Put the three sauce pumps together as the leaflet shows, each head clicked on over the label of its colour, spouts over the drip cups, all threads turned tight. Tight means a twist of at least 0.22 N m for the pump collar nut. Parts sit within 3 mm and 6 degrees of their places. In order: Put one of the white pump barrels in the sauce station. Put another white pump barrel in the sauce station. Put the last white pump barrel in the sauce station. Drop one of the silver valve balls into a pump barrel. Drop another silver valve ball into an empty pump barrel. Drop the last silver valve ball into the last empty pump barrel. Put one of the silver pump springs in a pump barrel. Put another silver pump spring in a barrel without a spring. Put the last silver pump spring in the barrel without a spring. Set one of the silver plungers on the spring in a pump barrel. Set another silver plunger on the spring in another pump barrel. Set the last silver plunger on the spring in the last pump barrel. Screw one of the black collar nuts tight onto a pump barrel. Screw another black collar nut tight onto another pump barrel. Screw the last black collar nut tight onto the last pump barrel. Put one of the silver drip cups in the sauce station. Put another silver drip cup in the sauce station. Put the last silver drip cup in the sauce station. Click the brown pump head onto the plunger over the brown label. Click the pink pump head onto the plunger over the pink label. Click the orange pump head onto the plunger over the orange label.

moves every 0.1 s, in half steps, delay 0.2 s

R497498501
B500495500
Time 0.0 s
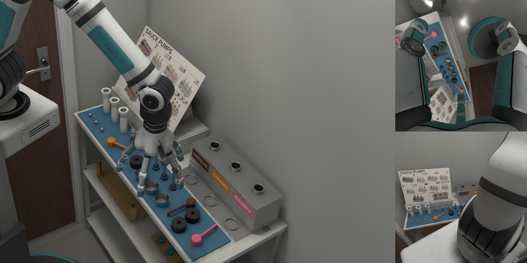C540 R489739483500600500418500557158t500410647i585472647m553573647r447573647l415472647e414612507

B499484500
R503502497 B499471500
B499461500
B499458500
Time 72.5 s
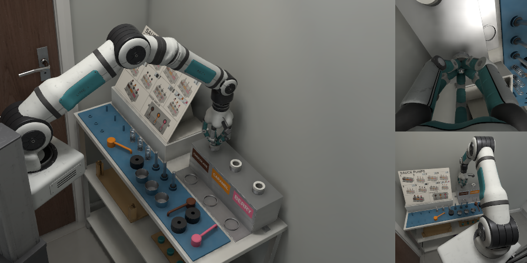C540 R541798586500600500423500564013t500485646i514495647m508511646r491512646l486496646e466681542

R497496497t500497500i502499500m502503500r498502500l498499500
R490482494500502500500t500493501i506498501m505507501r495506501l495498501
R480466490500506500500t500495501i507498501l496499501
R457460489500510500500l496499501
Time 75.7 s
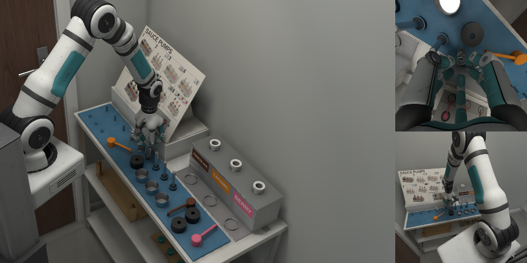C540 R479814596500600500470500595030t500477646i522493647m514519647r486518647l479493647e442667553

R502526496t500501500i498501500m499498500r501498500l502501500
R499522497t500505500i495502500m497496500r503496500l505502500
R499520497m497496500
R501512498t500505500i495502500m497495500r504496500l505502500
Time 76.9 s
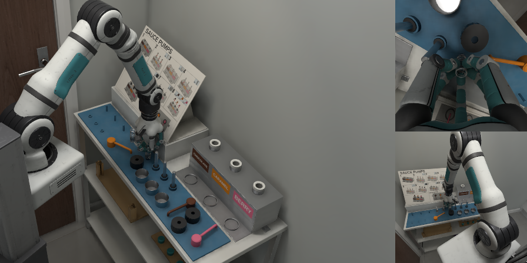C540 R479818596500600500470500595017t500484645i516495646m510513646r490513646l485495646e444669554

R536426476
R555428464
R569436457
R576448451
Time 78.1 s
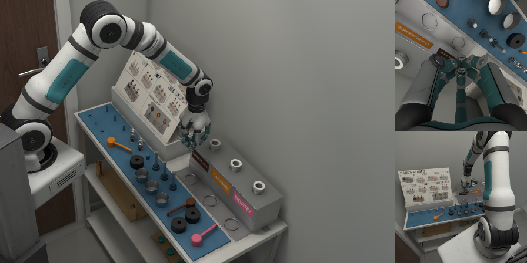C540 R523788568500600500470500595017t500484645i516495646m510513646r490513646l485495646e453662531

R586486447
R585490444
R585490444
R585490444
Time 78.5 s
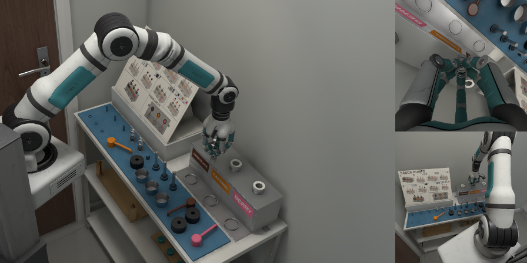C540 R545785555499600500470500595017t500484645i516495646m510513646r490513646l485495646e462668526

R585492446
R585494446
R582496447
R576496451
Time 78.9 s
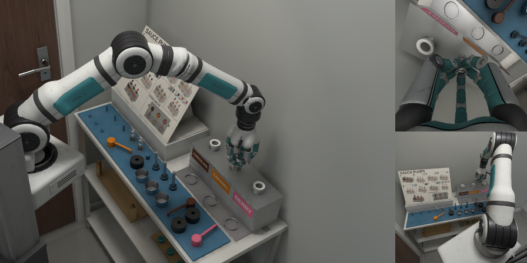C540 R565784542499600500470500595017t500484645i516495646m510513646r490513646l485495646e472679522

R559498461m490487491r509487491
R539498473
R519496486
R503496497
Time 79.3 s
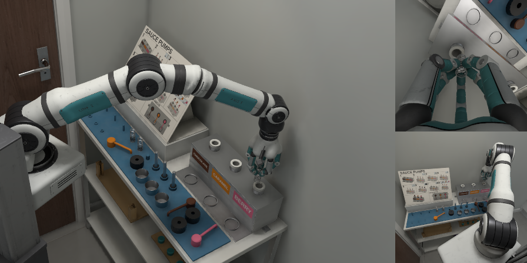C540 R576784535499600500470500595017t500484645i516495646m510513646r490513646l485495646e480691518

hold
hold
hold
hold
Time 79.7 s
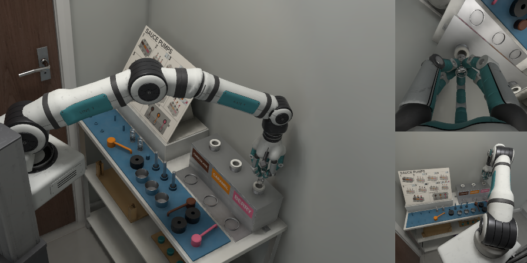C540 R577784535500600500470500595017t500484645i516495646m510513646r490513646l485495646e481692518

R496498500
R495496502
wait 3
R498508499496500500500
R498516499494500500500
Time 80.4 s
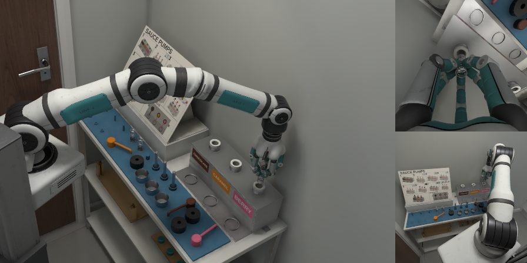C540 R577784535500600500470500595017t500484645i516495646m510513646r490513646l485495646e480692518

R497520501
R496520500498500499500
R496522498
R498524499
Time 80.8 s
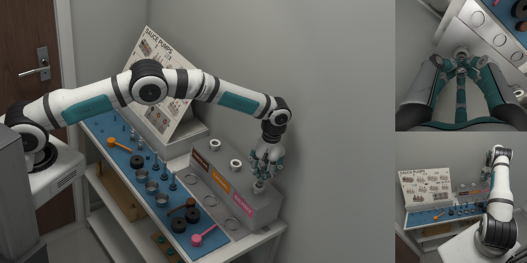C540 R577788535500600497470503595017t500484645i516495646m510513646r490513646l485495646e481694519

R498528499
R496532500
R497526501
R498516499
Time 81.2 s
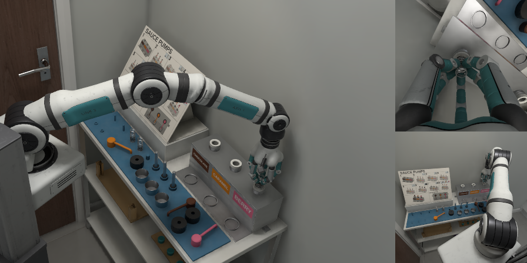C540 R577794535500600497470503595017t500484645i516495646m510513646r490513646l485495646e483697519

R496508498
hold
hold
R498498499t500506497i492503496m495493496r505493496l508503496
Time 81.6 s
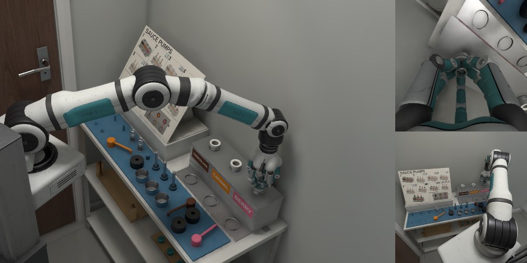C540 R577797535500600497470503595017t500484645i516495646m510513646r490513646l485495646e483698519

Rt500501500i499500500m500499500r501500500l500501500
Rt500499500i501500500m500501500r500501500l499500500
Rm500501500r499501500
Rt500499499i501500499m501501499l500500499
R496494500m501501500r499501500l499500500
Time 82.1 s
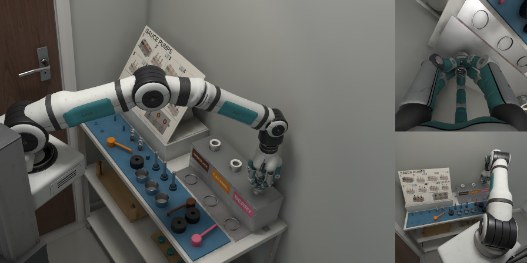C540 R577797535500600497470503595020t500482646i517494646m511514646r490514646l483494646e483699519

R496476500t500495500i505499500m503505500r496505500l495498500
R495456502t500498500i502499500m501502500r498503500l496499500
R480452511t500498500i503499500m501502500r498503500
R460458525t500499500
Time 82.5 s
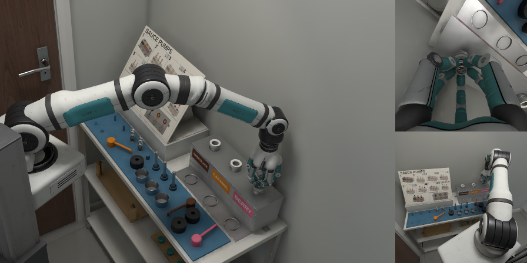C540 R576792536500600497470503595027t500479646i520493646m513517646r487517646l480493646e482696519

R439470538i501500500m501501500
R426482550t500499501
R417490555t500499501i501500501m501501501
R412494557502500501500
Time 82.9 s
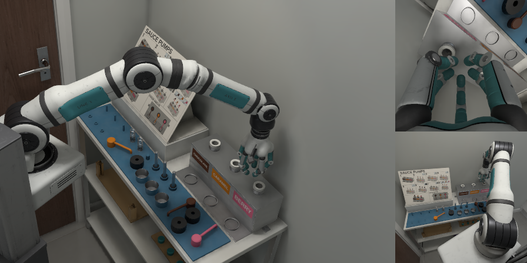C540 R563787545501600497470503595029t500478646i521493646m513518646r486518646l479493646e474682523

R410496556l499500500
R412500557
R411504559
R411506559
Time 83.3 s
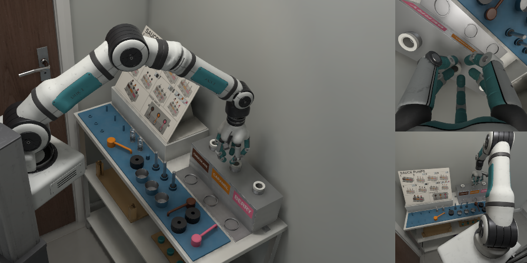C540 R543787558501600497470503595030t500477647i522493647m514519647r486518646l478493646e464670527

R412506557
R412508557502500501500
R412510557
R414512558
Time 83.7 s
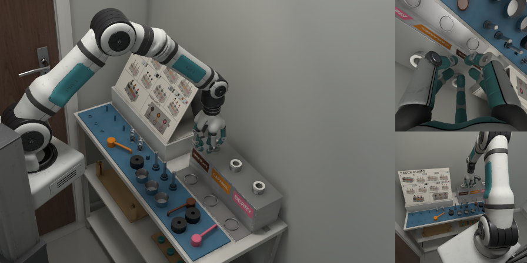C540 R527789570501600498470502595030t500477647i522493647m514519647r486518646l478493646e455664533

R415514556501500503500
R415516556
R415518556502500501500
R413520555
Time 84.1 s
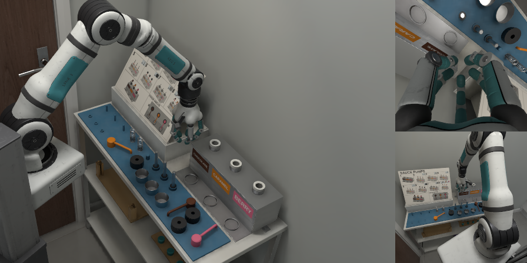C540 R505793584500600498470502595030t500477647i522493647m514519647r486518646l478493646e447661539

R415522554502500501500
R417526555
R418532553502500501500
R421536552
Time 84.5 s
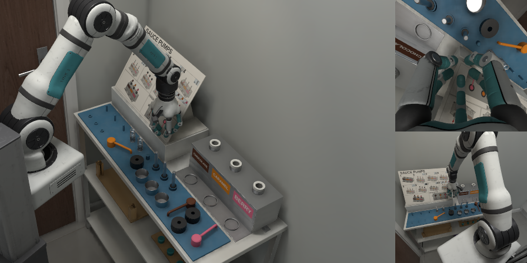C540 R489797595500600498470502596030t500477647i522493647m514519647r486518646l478493646e440661545

R427544546
R439550538
R459546527504500502500
R477536514
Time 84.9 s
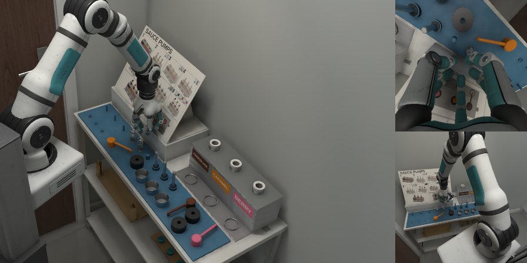C540 R472809607500600499470501596030t500477647i522493647m514519647r486518646l478493646e436665555

R492520503
hold
hold
R499498497
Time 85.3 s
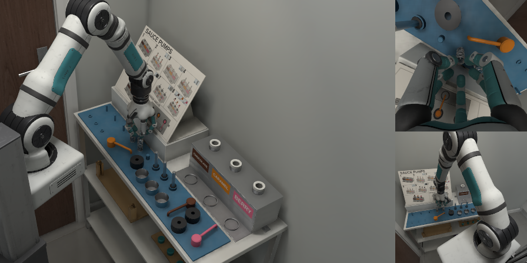C540 R470813608500600500470500596030t500477647i522493647m514519647r486518646l478493646e437668558

hold
hold
R502500496
R502500494
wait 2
